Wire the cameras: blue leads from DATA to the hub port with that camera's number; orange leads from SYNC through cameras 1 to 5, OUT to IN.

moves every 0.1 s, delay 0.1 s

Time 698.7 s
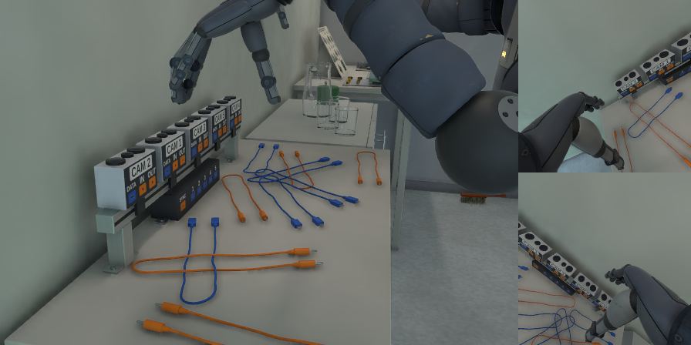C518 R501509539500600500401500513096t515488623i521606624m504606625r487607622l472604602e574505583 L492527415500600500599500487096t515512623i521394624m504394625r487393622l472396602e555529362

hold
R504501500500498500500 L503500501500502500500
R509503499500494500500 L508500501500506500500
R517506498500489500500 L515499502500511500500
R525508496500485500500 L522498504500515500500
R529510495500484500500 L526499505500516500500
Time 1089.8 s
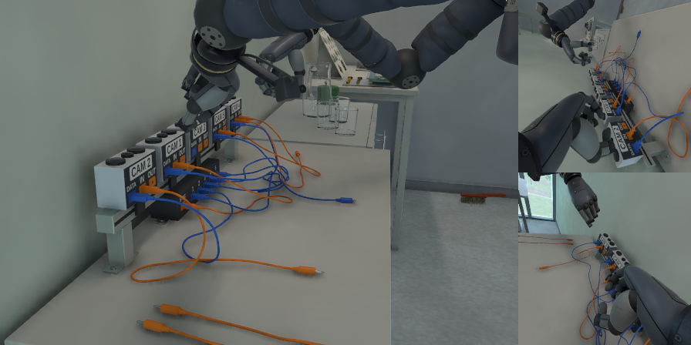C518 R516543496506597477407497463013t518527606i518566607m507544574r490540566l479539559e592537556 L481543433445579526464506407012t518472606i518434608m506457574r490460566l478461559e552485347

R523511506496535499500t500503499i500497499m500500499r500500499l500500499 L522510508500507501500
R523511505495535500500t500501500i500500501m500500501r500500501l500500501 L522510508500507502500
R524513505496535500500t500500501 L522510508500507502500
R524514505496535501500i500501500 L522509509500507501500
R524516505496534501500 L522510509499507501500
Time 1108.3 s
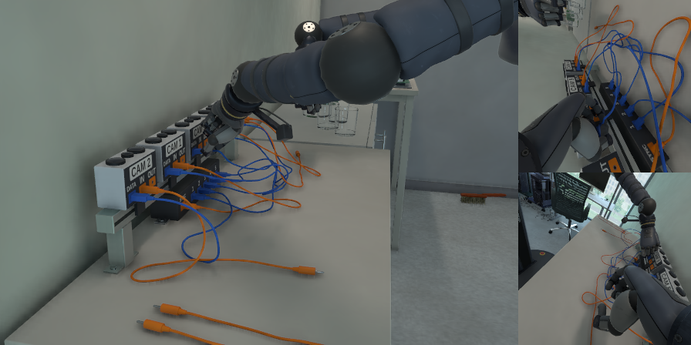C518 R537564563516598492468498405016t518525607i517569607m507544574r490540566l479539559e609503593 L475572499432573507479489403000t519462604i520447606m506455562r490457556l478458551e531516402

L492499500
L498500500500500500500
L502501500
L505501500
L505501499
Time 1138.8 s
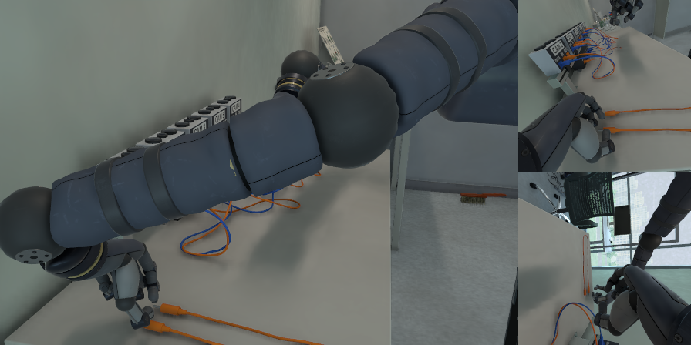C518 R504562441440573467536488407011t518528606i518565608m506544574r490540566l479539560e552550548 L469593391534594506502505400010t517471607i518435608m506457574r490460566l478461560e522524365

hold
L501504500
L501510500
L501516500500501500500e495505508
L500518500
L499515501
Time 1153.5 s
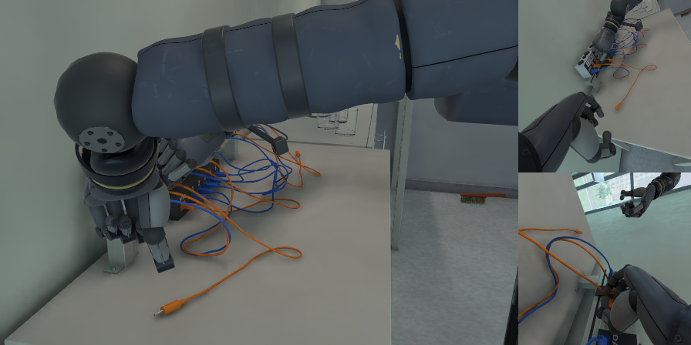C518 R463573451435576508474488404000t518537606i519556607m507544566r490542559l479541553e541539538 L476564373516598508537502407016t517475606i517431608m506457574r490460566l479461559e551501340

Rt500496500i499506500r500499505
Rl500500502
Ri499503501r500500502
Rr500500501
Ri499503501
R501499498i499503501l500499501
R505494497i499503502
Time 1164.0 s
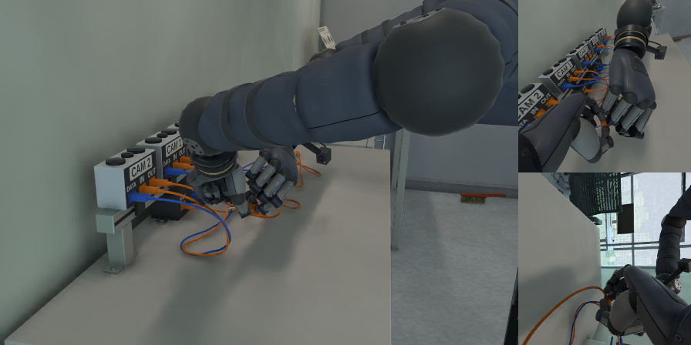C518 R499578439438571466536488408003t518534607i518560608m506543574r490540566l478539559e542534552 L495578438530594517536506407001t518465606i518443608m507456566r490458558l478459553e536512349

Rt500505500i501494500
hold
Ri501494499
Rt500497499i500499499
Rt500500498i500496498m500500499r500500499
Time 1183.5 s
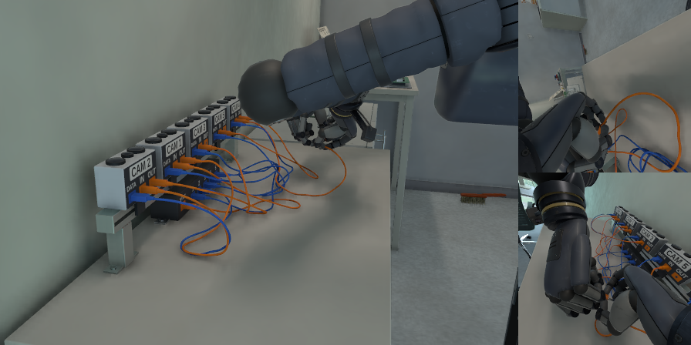C518 R535578539519594471425495434001t519535606i518557608m507544566r490542558l478541553e611518606 L538578536440569540429476434000t517463606i519446608m506457571r490460563l479461557e506530435

Lt501497499i501504498m500500497r500500497
Li500503498m500500497r500500497l500500498
Lm500500497r500499498l500500498
Ri500498499
Rt500501500i500499500 Lm500499498r499499499l500499499
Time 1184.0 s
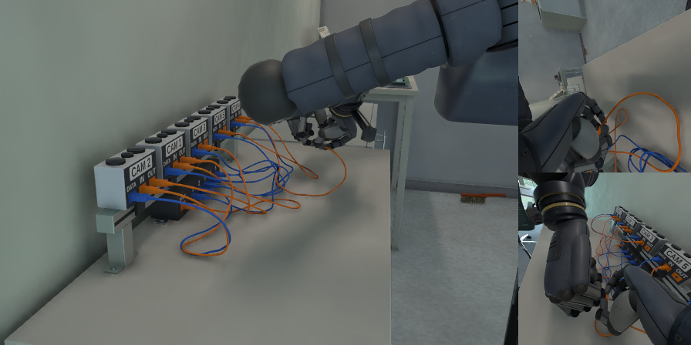C518 R535578539519594471425495434001t519535606i518557608m507544566r490542558l478541553e611518606 L538578536440569540429476434000t518463606i519446608m506457566r491459559l479460553e506530435

Rt500499500i500501500 Lt500498500i500502499m500499500r499499499l500499500
Rt500498500i500502500 Lm500500501r500499500l500500501
Rt500496500i500503499 Lt500498499r500500501
Rt500495500i499504500 Lm500500501
Rt499492501i499509499m500499504r500499503l500499502
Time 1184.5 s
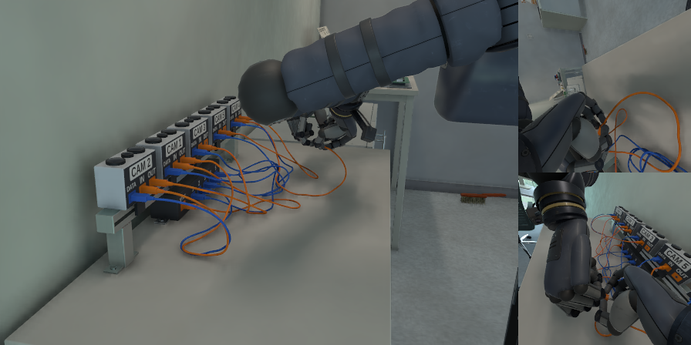C518 R535578539519594471425495434007t519530606i518561608m507544566r490542558l478541553e611518606 L538578536440569540429476434000t517463606i519445608m506456567r490459560l478460554e506530435

Rt499495501i499508500m500499505r500499505l501498503
Rm500500506l500499502
Rt499500500r500500504l500500502
Rm499500503r500500502l500500502 Li501503498m500500501
Rr500500502
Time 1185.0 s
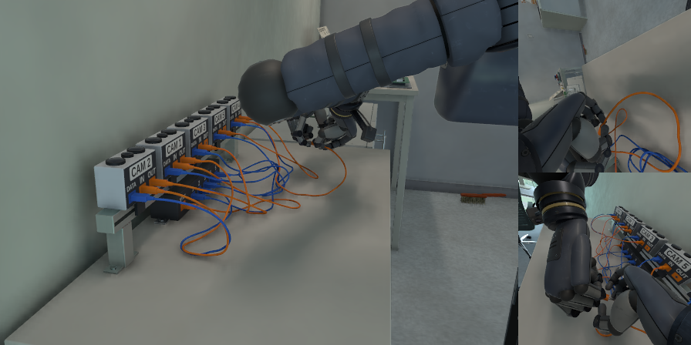C518 R535578539519594471425495434016t517525607i517569608m506544573r490541565l478540557e611518606 L538578536440569540429476434000t517463606i519445608m506456567r490459560l478460554e506530435

R500499501l500500502
R499492506501498500500
R499484513502495501500 Lt500497499m500500499
R501479525503491502500l501500501 Lr500499499
R504479536503488502500 L500499499500499500500i500504499
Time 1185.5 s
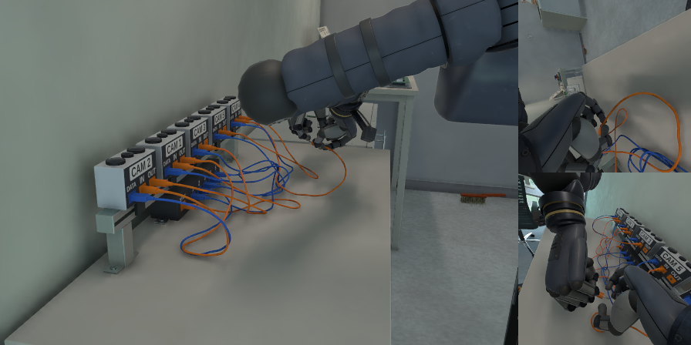C518 R535573545520595475430495429016t517525607i517569608m506543574r490541566l478540559e612515607 L538578536440569540429476434000t517463606i519446608m506456567r490459560l478460554e506530435

R506482542503486503500 L496497493500495500500m500500499
R508486543504486503500 L489495485500490500500l500499499
R508489543504486503500 L475492478499486499500i501504498
R509491543504485503500 L464489475498483499500t501496498r500500499
R509494541503485503500 L456488475499481499500m500500499
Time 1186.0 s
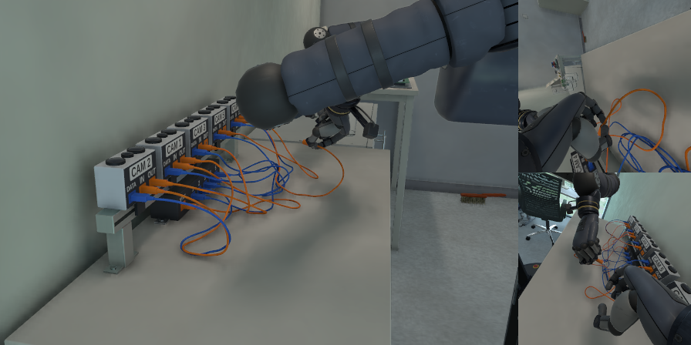C518 R539566568519597486451497413016t517525607i517569608m506543574r490541566l479540559e616510607 L528575527434570527443476422000t517463606i519446608m506456566r490458559l478459553e505530428

R509495538503486503500 L453490477499481499500
R507497528503488503500 L451491480499482498500
R504498518502491502500 L451493482499483498500l501500499e495488481
R502499508 L451497485499485499500m500499499r500499499
L453501489499487499500t500495498l500500499
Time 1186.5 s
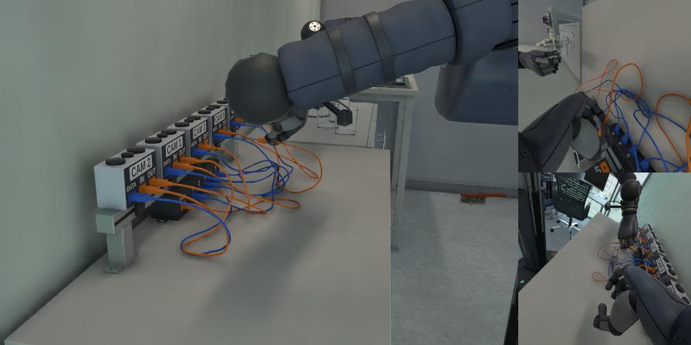C518 R542564581516598492468498405016t517525607i517569608m506543574r490541566l479540559e616509607 L502571515431572504470476408000t518463606i519446608m506456565r490458558l479459552e503525417

L465504494499490499500i501505497
L479505499500494500500
R500500500 L490504501m500500499r500500499
L495502500500499500500
L497501500
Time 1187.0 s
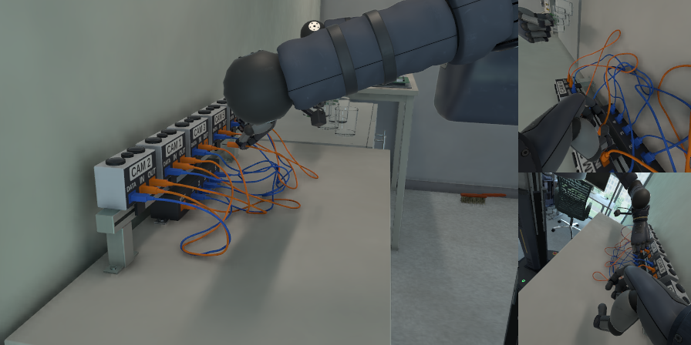C518 R542564582517598492468498405016t517525607i517569608m506543574r490541566l479540559e616509607 L491573514432573496479476405000t517463606i519446608m506455564r490457557l478459552e503525415

Ll500499499
hold
hold
L495499501
L490499502
L487499503500500499500
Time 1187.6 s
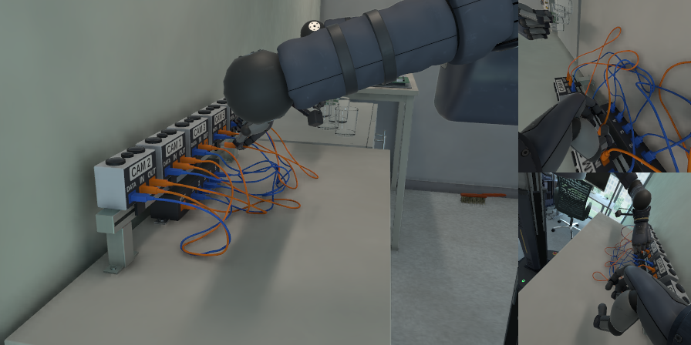C518 R542564581517598493468498405016t517525607i517569608m506543574r490541566l479540559e616509607 L488573514432573496479476405000t517463606i519446608m506455564r490457557l478458551e502525416

L488500503
L490500502500500499500
L493500502
L496499501
hold
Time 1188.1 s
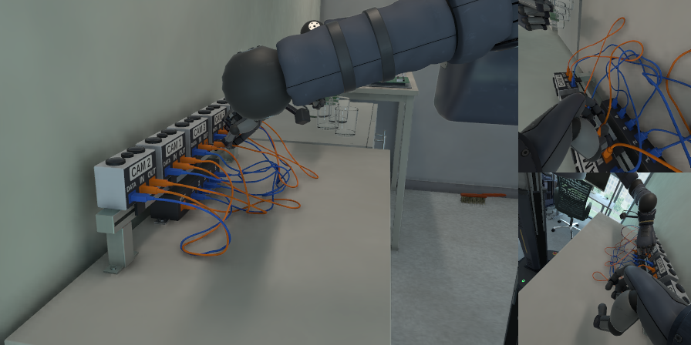C518 R542564581517598493468498405016t517525607i517569608m506543574r490541566l479540559e616509607 L484573515433574496479476405000t517463606i519446608m506455564r490457557l478458551e502524416

hold
hold
L499500499
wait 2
L500499499
hold
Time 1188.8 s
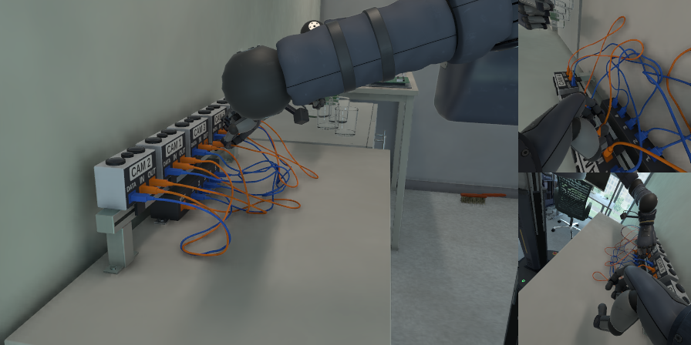C518 R542564581517598493468498405016t517525607i517569608m506543574r490541566l479540559e616509607 L484573515433574496479476405000t517463606i519446608m506455564r490457557l478458551e502524416

hold
hold
L498500502500500499500t501493497i501507496m500500499r499499499
L495500503
L491500503
L489500502
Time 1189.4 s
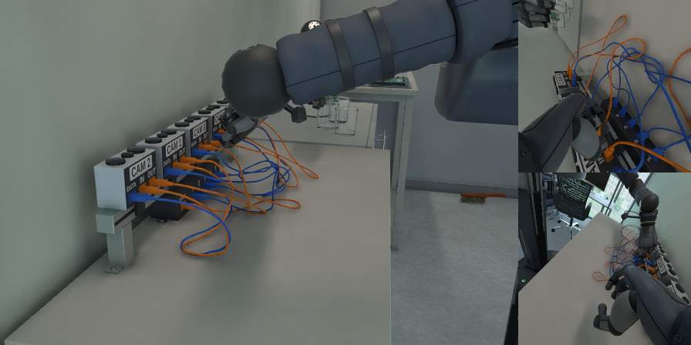C518 R542564581517598493468498405016t517525607i517569608m506543574r490541566l479540559e616509607 L482573516434575496479476405000t518462606i520446608m506455563r489457556l478458551e502523417

L488499501500499501500
L487499500
L486499500
L486499500500499501500
L489500500
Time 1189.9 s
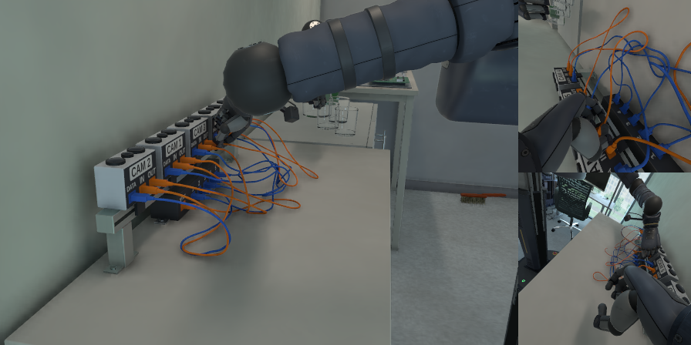C518 R542564581516598493468498405016t517525607i517569608m506543574r490541566l479540559e616509607 L479573516433575496479476405000t519462605i520446608m506455563r489457556l478458551e502523417

L489499500
hold
hold
L493499500
L497499500500500500500
L500500500
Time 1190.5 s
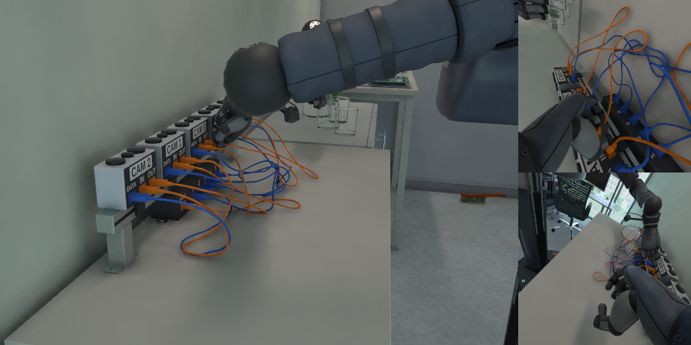C518 R542564581516598493468498405016t517525607i517569608m506543574r490541566l479540559e616509607 L479572516433574496479476405000t519462606i520446608m506455563r489457556l478458551e502523417

L502500500
L502500500
Lt500493497
Lt500496498i500504497m500500503r500501502l500501501
Lt500501500i499497499m500501506r500502506l501502505
Lt500505501i499492500m500503509
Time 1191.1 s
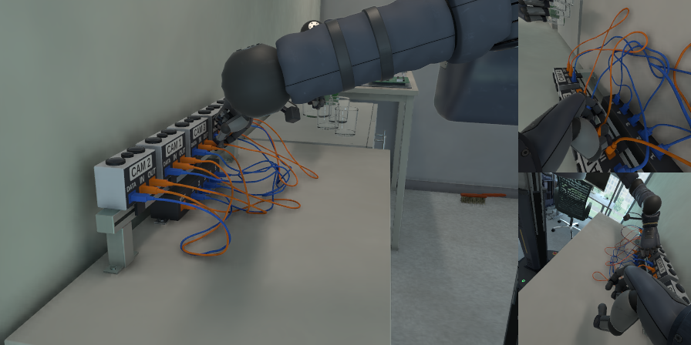C518 R542564581517598493468498405016t517525607i517569608m506543574r490541566l479540559e616509607 L479573516433574496479476405000t518463606i519446608m506455564r490457557l478459552e502523417

Lt500506501i499492500m500501505
Lt500505500m500500502r500500502l500500502
Lt500502500m500500502r500500502
L500500499m500500502l500500502
Lt500499500i500501500m500500502r500500502
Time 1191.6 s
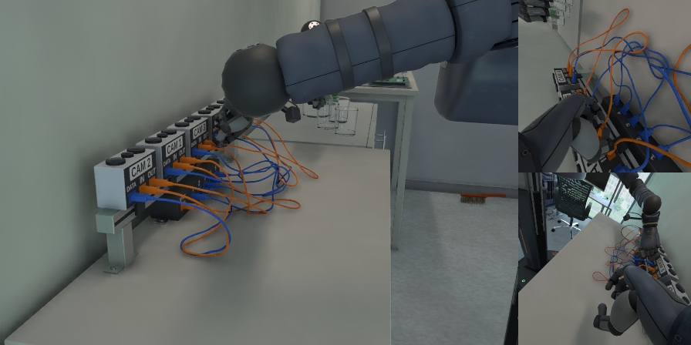C518 R542564581517598493468498405016t517525607i517569608m506543574r490541566l479540559e616509607 L480573516433574496479476405006t517469607i518437608m506457573r490459564l478460558e502523417

Li500501500m500499502
L501499500l501500501
L505494499r500501501e498494499
L510488497
L516482495l500501501
L520479495t500504500i500496500r500501501
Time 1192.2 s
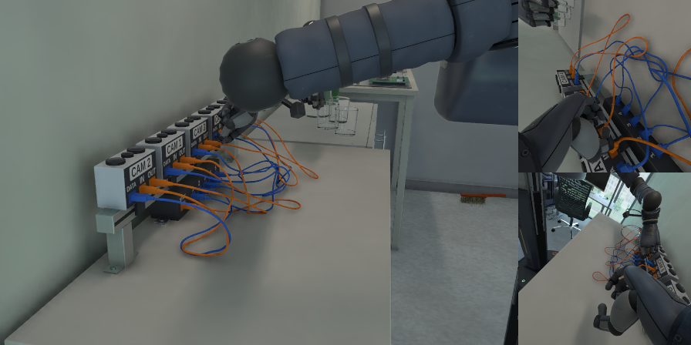C518 R542564581517598492468498405016t517525607i517569608m506543574r490541566l479540559e616510607 L484568515433574496479476405006t518468607i518438608m506457574r490459565l479460559e501521416

L518482496
L512488497
L506494498i499499500
Lt500501500
hold
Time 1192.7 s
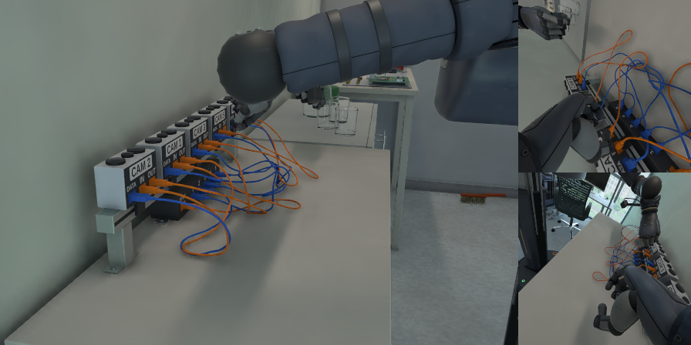C518 R542564581517598492468498405016t517525607i517569608m506543574r490541566l479540559e616510607 L489562514433574496479476405012t518472607i517434608m506456574r490460566l478461560e501519416

hold
R501499500t499492501i499508500 L503493493500500499500t499508501i499492500
R501497500t498488503i498511503 L506486483501500498500t498514503i498486503
R502495499 L506482467503500497500i498488502
R503493498 L505482453504499496500t499507501
R503492498 L503483447503499496500
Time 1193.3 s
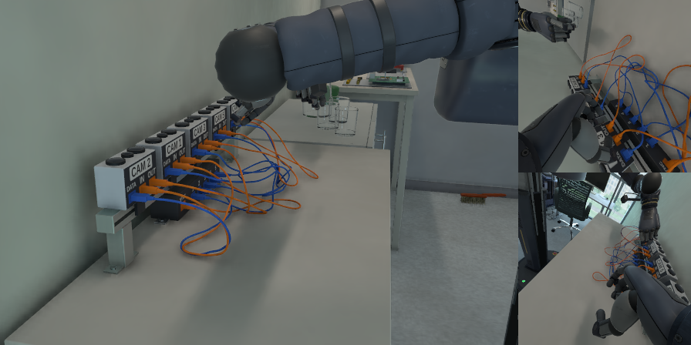C518 R542563582517598492468498405032t515514609i515579611m506543574r490541566l479540559e617509607 L492557504436577498479479405031t516485609i515421610m506456574r490460566l478461560e501516402

R503492498 L503486446503500496500e515488441
R502493499 L502488446503500496500e521486439
R502494500 L501489446503499496500
R502493500 L500490446503499496500
R502493499501500500500 L500491445503499496500
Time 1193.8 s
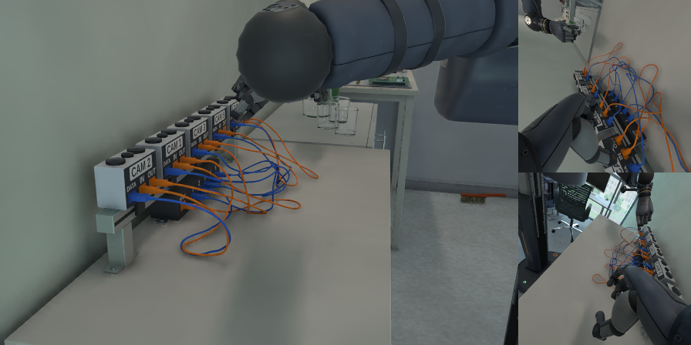C518 R544559581517598493468498405033t515514610i515580611m506543574r490541566l479540559e618507607 L493550476441581502479487403033t516486609i515420610m506456574r490460566l478461560e514510370

R501492499 L500491445503500497500
R500492500 L500491446502500497500
R499493501 L499491446502499496500
R497494501 L499492446503499496500
R496494501 L498493448503500496500
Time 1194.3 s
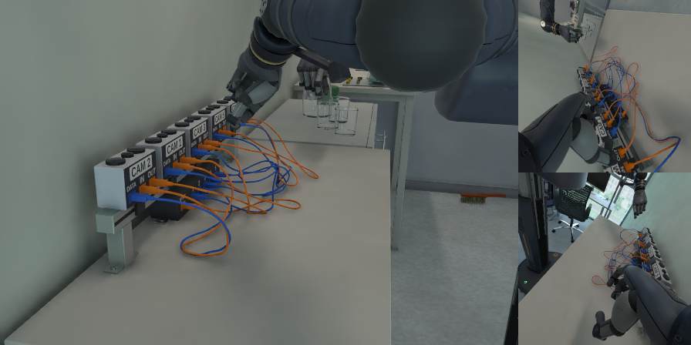C518 R544555581517598493468499405033t515514610i515580611m506543574r490541566l479540559e618507608 L493545447446584506479494403033t516486609i515420610m506456574r490460566l478461560e542501344

R496495501501500500500 L498494452503500496500
R496497501 L499495463503500496500
L500497476502500497500
L499499489
hold
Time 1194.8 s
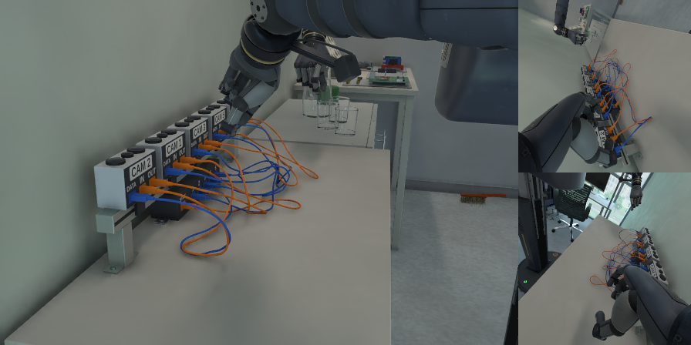C518 R542553581517598494468500405033t515514610i515580611m506543574r490541566l479540559e616507608 L493542427451586511479500402033t516486609i515420610m506456574r490460566l478461560e559496338

R499500500 L500500500
hold
hold
hold
hold
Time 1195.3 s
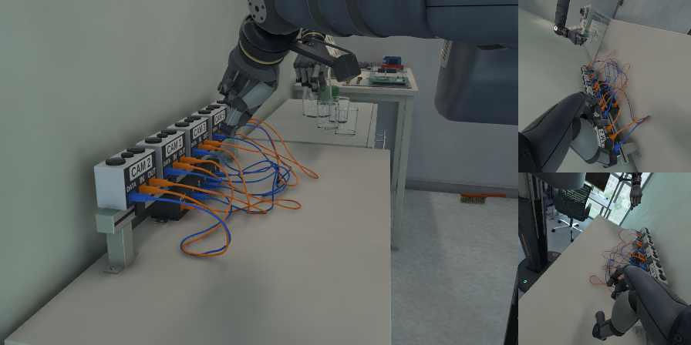C518 R542553581517598494468500405033t515514610i515580611m506543574r490541566l479540559e616507608 L493542427451587511479500402033t516486609i515420610m506456574r490460566l478461560e559496338

hold
hold
hold
hold
hold
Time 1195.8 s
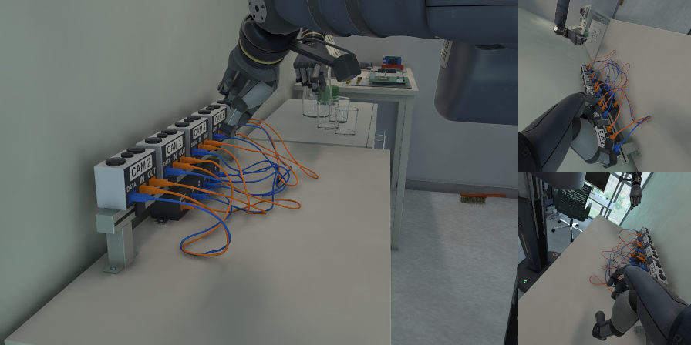C518 R542553581517598494468500405033t515514610i515580611m506543574r490541566l479540559e616507608 L493542427451587510479500402033t516486609i515420610m506456574r490460566l478461560e559496338

done
